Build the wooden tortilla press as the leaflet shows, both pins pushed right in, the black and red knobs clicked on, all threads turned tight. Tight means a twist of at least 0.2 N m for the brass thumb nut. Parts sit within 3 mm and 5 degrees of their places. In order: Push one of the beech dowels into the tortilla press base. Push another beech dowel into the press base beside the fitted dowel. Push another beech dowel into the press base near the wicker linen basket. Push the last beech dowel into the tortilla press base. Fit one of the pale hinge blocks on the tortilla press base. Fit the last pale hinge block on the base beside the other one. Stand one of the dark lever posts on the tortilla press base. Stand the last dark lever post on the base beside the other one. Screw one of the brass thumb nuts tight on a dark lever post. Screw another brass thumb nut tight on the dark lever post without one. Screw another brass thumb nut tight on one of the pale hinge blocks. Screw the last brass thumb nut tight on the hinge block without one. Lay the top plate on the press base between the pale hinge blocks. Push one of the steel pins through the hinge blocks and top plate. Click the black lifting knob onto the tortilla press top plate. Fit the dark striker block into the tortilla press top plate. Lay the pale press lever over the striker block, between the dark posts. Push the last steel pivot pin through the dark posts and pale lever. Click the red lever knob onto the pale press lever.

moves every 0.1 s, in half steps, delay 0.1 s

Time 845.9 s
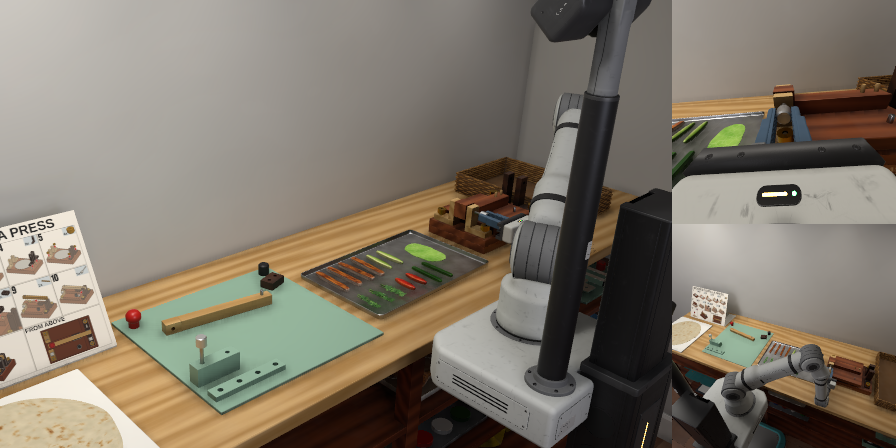C523 R609699730431500573573500569021e640609665

R485500519
R489500515
R492500508
hold
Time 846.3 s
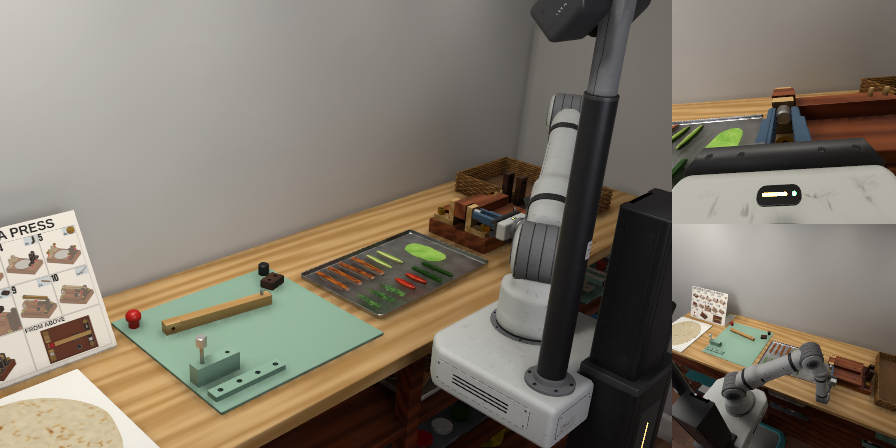C523 R606699733431500573573500569021e638609666

hold
R498502504
R498502502500500500515
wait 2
R500500502
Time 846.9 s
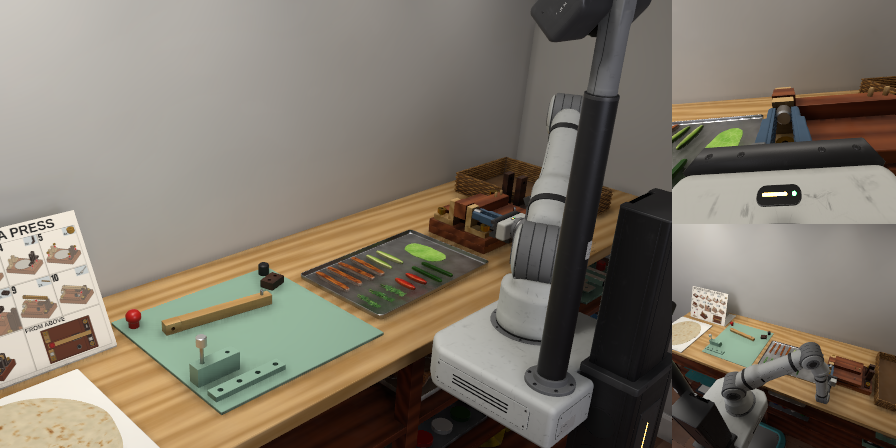C523 R606699733431500573573500569023e638609666

hold
hold
hold
hold
R515500483
